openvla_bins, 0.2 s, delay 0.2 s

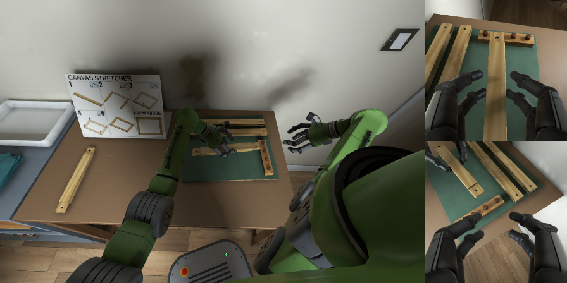R 323 -7 739, -53 20 82, 52 -69 50, 46, tips 18 -31 147, 18 31 146, -18 31 146, -18 -31 146. L 72 21 776, 64 38 67, 12 81 -58, 45, tips 18 31 146, 18 -30 146, -18 -23 146, -18 23 146. Base. Head -19 54. Camera 728, 0 -58 -81

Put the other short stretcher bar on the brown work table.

128 128 128 128 128 128 93 128 128 128 128 128 128 128 128 128 128 128 128 128 128 128 128 128 128 92 128 128 128 128 128 128 128 128 128 128 128 128 128 124 140 128 128
